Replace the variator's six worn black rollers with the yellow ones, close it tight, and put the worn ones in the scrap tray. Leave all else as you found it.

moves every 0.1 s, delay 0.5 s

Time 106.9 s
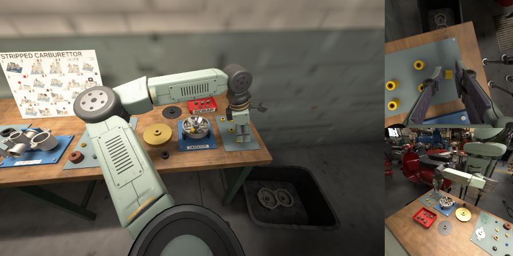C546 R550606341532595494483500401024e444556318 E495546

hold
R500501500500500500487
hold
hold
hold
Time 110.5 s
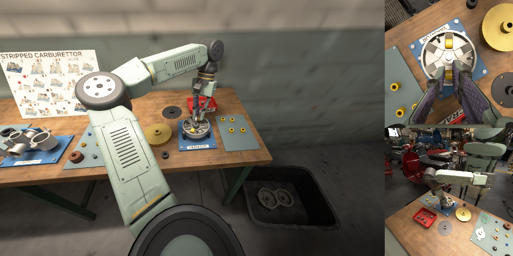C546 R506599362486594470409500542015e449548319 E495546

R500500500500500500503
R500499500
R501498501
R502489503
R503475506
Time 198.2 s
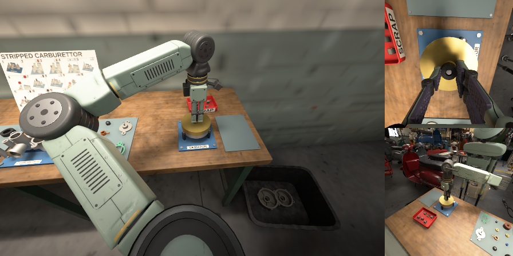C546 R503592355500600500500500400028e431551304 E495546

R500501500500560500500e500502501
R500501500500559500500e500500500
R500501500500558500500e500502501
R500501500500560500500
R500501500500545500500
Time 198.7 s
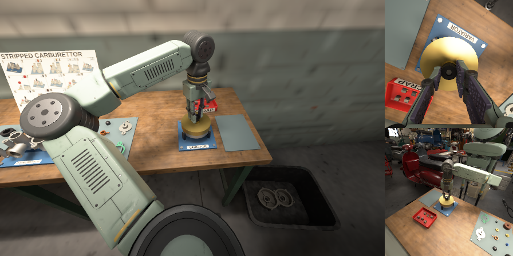C546 R503592356500600500410500456028e431551304 E495546

R500501500500521500500
hold
hold
R500501500500500500510
R500501500500500500509
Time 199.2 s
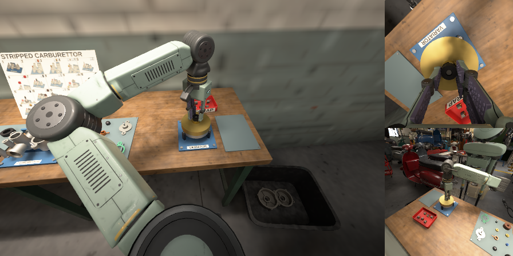C546 R503592355500600500420500560028e431554305 E495546

hold
hold
R500500500500496500500
R500499500500475500500
R500499500500453500500
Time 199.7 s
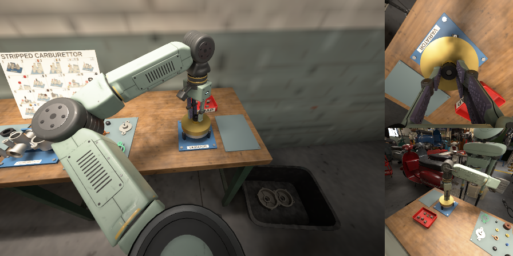C546 R503592355500600500427500568031e431556306 E495546

R500499500500444500500
R500500500500442500500e502476490
R500499500500441500500
R500499500500441500500e503481491
R500500500500440500500e501493496
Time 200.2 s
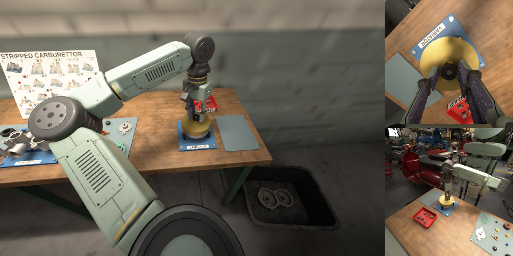C546 R503592355500600500412500547037e431554306 E495546

R500500500500442500500e499502500
R500500500500442500500e500500500
R500500500500442500500e499503501
R500500500500442500500e500498499
R500500500500441500500e500499500
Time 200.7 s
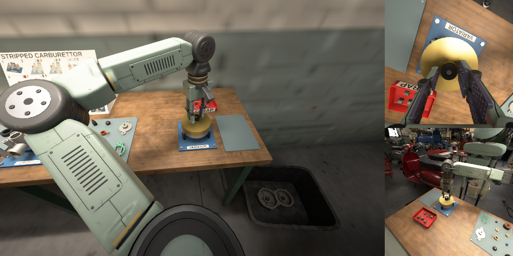C546 R503592355500600500418500442037e432542301 E495546

R500500500500442500500e500498499
R500500500500446500463e499503501
R499500500500467501500
hold
R500500500500498500500
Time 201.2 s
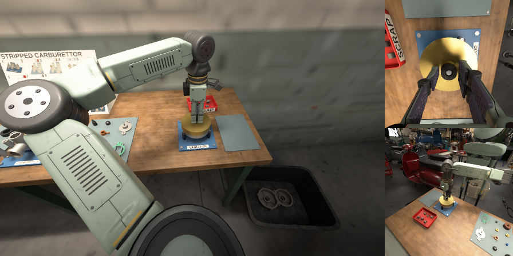C546 R503592355500600500515500401037e432542301 E495546

hold
hold
hold
hold
R501500500500504500500
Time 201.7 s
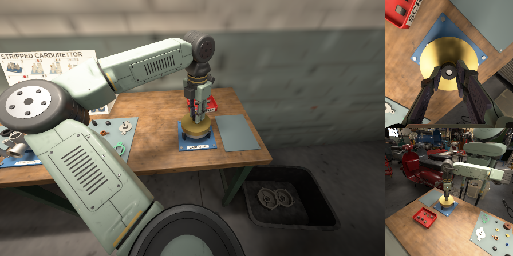C546 R503592355500600499571500429029e432543301 E495546

R501500500500524500500
R500501500500546500500
R500501500500556500500
R500501500500558500500
R501501500500559499500e499509503
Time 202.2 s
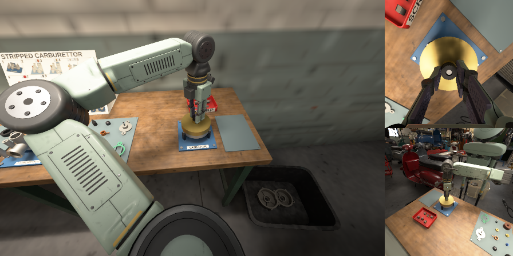C546 R503592355500600500571500429028e432543301 E495546

R500501500500558499500e500502500
R500501500500557500500e500498499
R500501500500557500500e500500500
R500501500500557500500e500500500
R500501500500558500500e501501501
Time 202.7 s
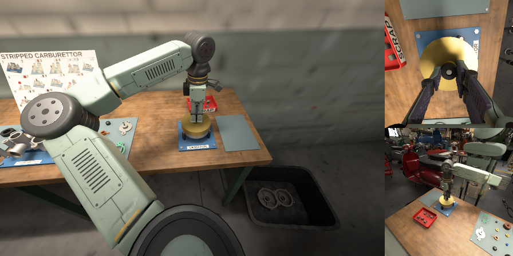C546 R503592355500600500489500401028e431551305 E495546

R500500500500557500500e500498499
R500500500500553500500
R500500500500534500500
hold
hold
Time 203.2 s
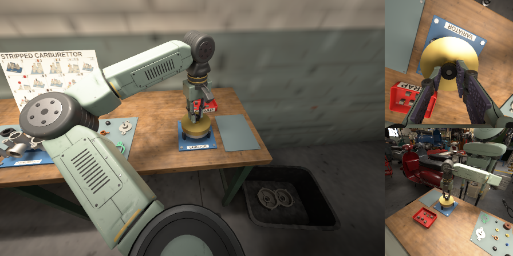C546 R503592356500600500407500463028e431551304 E495546

hold
R500500500500526500500e501494498
R500500500500546500500e501496499
R500500500500535500500
hold
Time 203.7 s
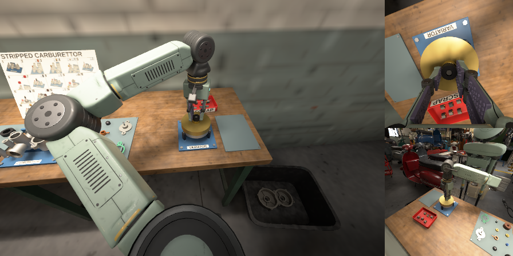C546 R503592355500600500403500523028e431553305 E495546

R500500500500503500500
hold
R500500500500501500518
hold
hold
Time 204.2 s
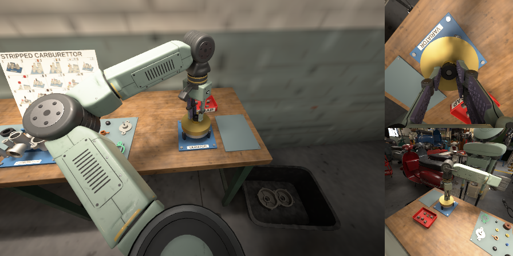C546 R503592355500600500422500562028e431552305 E495546

hold
hold
hold
R500498500
R499487500
R497473498500498500524
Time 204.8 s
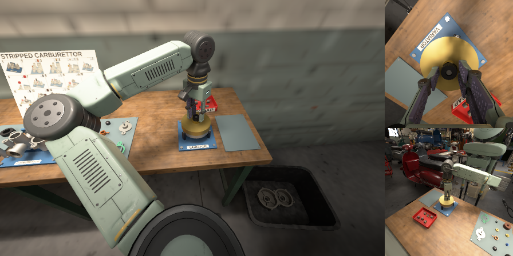C546 R503592355500600500422500563041e431552305 E495546

R487464493500494500500
R475460487500490500500
R466462483500488500500
R463467480500487500500e485484467
R469475483500490501500
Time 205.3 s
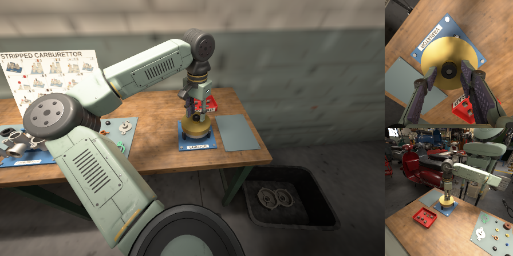C546 R503590355500600500422500563046e431551305 E495546

R477482488499494501500
R487490494499497500500
R495497498
hold
hold
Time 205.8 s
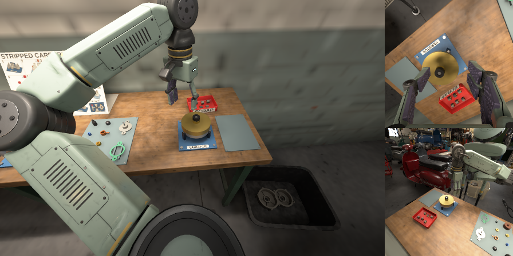C546 R489570348500600500412500548070e426543292 E495546

hold
hold
hold
hold
hold
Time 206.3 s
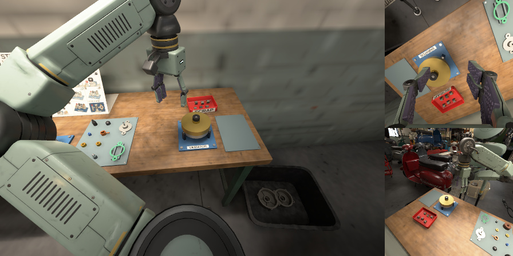C546 R482565345500600500409500543070e424541287 E495546

hold
hold
hold
hold
hold
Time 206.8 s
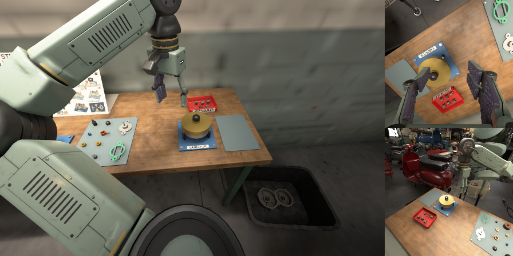C546 R482565345500600500410500543070e424541287 E495546

hold
hold
hold
hold
hold
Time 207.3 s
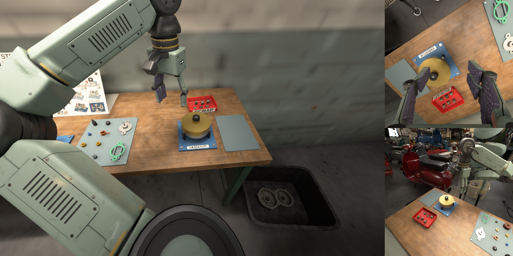C546 R482565345500600500410500543070e424541287 E495546

done
